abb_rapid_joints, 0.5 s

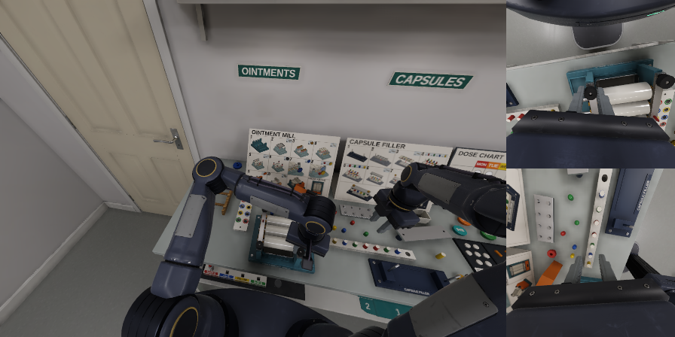R joints -25 17 -46 102 -8 59 60, 413 -340 174, 0 0 -100, -97 -26 0, 31. L joints -5 75 76 105 -73 93 -88, 299 -98 121, 0 0 -100, 24 97 0, 24. Torso joints 589. Base. Camera 54 14 707, 71 13 -69, 18 -98 0
T_ROB_R: MoveAbsJ [-25.1,17.2,-45.6,102.3,-7.6,59.1,60.1], vmax, fine, tool0;
T_ROB_R: g_MoveTo 30.8;
T_ROB_L: MoveAbsJ [-5.4,75.4,76.3,105.1,-73.1,92.5,-87.7], vmax, fine, tool0;
T_ROB_L: g_MoveTo 23.7;
Set_torso [589.2];
Set_base [0.0,0.0,0.0];

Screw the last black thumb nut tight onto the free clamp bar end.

T_ROB_L: MoveAbsJ [-4.3,80.8,81.2,105.2,-77.1,98.4,-152.2], vmax, fine, tool0;
T_ROB_L: g_MoveTo 33.7;
Set_base [0.0,0.1,0.0];
